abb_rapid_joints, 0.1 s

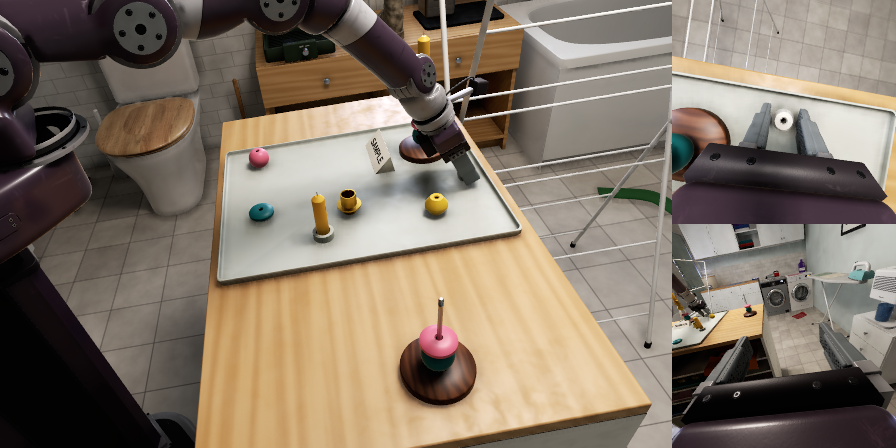R joints 86 60 28 119 -127 -69 158, 230 -237 182, 70 71 -7, 71 -70 2, 94. L joints 72 91 -11 58 29 18 135, 290 775 24, 28 37 -89, 79 -61 0, 37. Torso joints 842. Base. Camera 693 110 565, -58 49 -65, 70 70 -10
T_ROB_R: MoveAbsJ [86.1,60.3,27.5,118.6,-127.0,-69.1,158.0], vmax, fine, tool0;
T_ROB_R: g_MoveTo 94.0;
T_ROB_L: MoveAbsJ [71.6,90.5,-10.8,57.6,28.8,18.4,135.4], vmax, fine, tool0;
T_ROB_L: g_MoveTo 36.9;
Set_torso [842.2];
Set_base [0.0,0.0,0.0];

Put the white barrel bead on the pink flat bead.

T_ROB_L: MoveAbsJ [71.7,90.5,-10.8,57.7,28.9,18.4,135.3], vmax, fine, tool0;
T_ROB_L: g_MoveTo 0.0;
